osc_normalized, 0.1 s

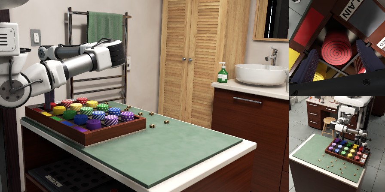R 535 336 80, 0 0 -100, 65 76 0, 68. Base. Camera -63 -834 405, 70 69 -22, 71 -71 3

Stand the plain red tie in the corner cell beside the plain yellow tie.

[0.000, 0.000, 0.056, 0.000, 0.000, 0.000, -0.24, 0.000, 0.000, 0.000]
